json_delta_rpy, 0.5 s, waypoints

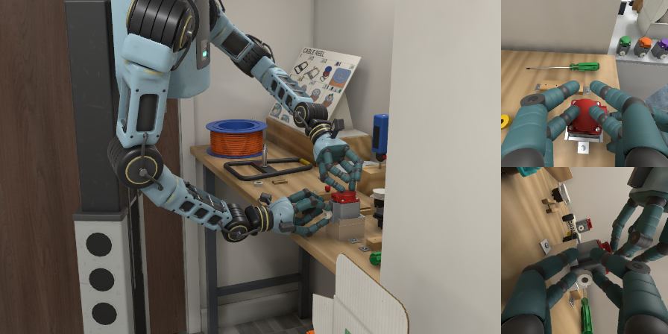R 379 60 64, 92 40 0, 10 -25 96, 13, tips 19 -14 131, 19 15 131, -19 19 131, -19 -19 131. L 441 61 136, 39 -73 -57, -88 -47 0, 11, tips 19 14 131, 19 -14 131, -19 -14 131, -19 14 131. Base. Camera 293 -1351 575, -6 96 -28, 100 6 -1

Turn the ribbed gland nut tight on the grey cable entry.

{"right": {"position": {"x": 7.1, "y": -16.1, "z": 13.4}, "rotation": {"roll": 69.6, "pitch": 22.1, "yaw": 15.5}, "thumb": {"thumb_x": 0.0, "thumb_y": 0.1, "thumb_z": 0.1}, "index": {"index_x": 0.0, "index_y": -0.5, "index_z": 0.8}, "middle": {"middle_x": 0.0, "middle_y": -5.5, "middle_z": 0.2}, "ring": {"ring_x": 0.0, "ring_y": 4.1, "ring_z": 0.8}}, "left": {"position": {"x": -0.7, "y": 0.6, "z": -5.3}, "rotation": {"roll": 0.4, "pitch": 0.2, "yaw": -0.1}, "grip": 0.11, "thumb": {"thumb_x": -0.3, "thumb_y": 0.4, "thumb_z": -0.5}, "index": {"index_x": 0.0, "index_y": 0.1, "index_z": -0.1}, "middle": {"middle_x": 0.0, "middle_y": -3.0, "middle_z": 2.0}, "ring": {"ring_x": 0.0, "ring_y": 5.0, "ring_z": 2.0}}, "base": {"forward": 0.0, "left": 0.2, "turn_left": 0.0}}
